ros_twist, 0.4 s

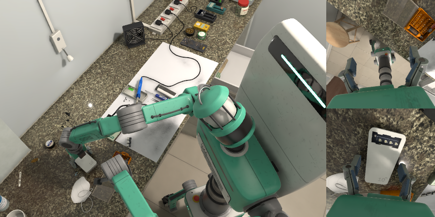R 637 -326 248, 0 0 -100, -87 -50 0, 88. L 472 -48 417, 0 0 -100, 0 -100 0, 116. Base. Camera 420 352 1522, -17 -54 -83, -94 33 -2

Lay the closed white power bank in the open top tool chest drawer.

right_twist: {linear: {x: -0.002, y: 0.000, z: -0.006}, angular: {x: 0.00, y: 0.00, z: 0.00}}
right_gripper: {position: 0.062}
left_twist: {linear: {x: 0.000, y: 0.000, z: 0.000}, angular: {x: 0.00, y: 0.00, z: 0.00}}
left_gripper: {position: 0.116}
cmd_vel: {linear: {x: 0.000, y: 0.000}, angular: {z: 0.000}}
